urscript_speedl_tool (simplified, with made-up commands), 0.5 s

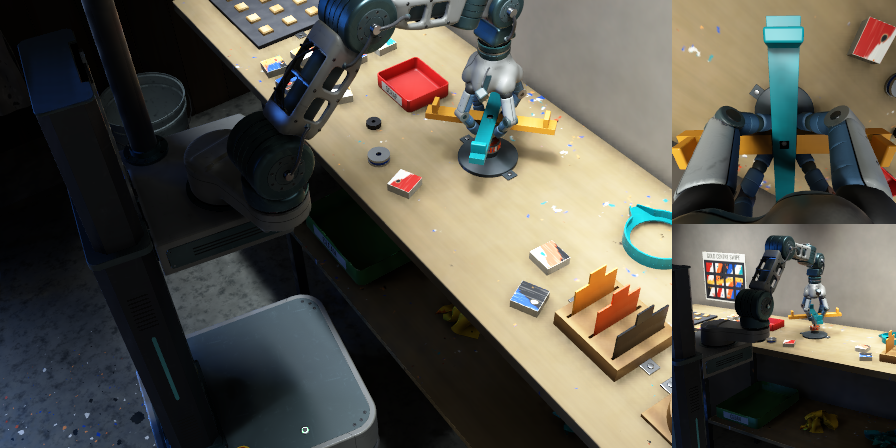R 210 1046 1280, 1 100 1, -44 0 90, 44, tips 0 -31 156, 32 0 157, 0 33 157, -31 0 157. Base. Camera 1961, -6 71 70, 100 9 0

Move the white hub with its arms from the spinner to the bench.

speedl(in_tool([0.008, -0.014, -0.111, 0.00, 0.00, -0.01]), a=5)
rq_move(208)
set_thumb([0.000, 0.000, 0.000])
set_index([0.000, 0.000, 0.000])
set_middle([0.000, 0.000, 0.000])
set_ring([0.000, 0.000, 0.000])
set_base([0.000, 0.000, 0.000])
